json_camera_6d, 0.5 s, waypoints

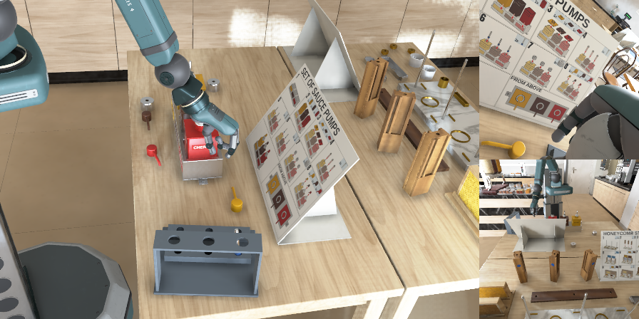R -46 -19 1178, -8 75 66, 96 23 -15, 11, tips 15 28 124, 15 66 125, 6 43 74. Base. Camera 1723, 7 -77 -64
{"arm": {"position": [-0.046, -0.019, 1.178], "rotation": [0.262, -0.624, 0.736, 0.962, 0.228, -0.148], "gripper": 0.011, "thumb": [0.015, 0.028, 0.124], "index": [0.015, 0.066, 0.125], "middle": [0.006, 0.043, 0.074]}, "base": [0.000, 0.000, 0.000]}

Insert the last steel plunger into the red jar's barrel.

{"arm": {"position": [-0.004, 0.139, 1.097], "rotation": [0.448, -0.552, 0.703, 0.891, 0.336, -0.305], "gripper": 0.011, "thumb": [0.015, 0.028, 0.124], "index": [0.015, 0.065, 0.125], "middle": [0.006, 0.043, 0.074]}, "base": [0.000, 0.000, 0.000]}
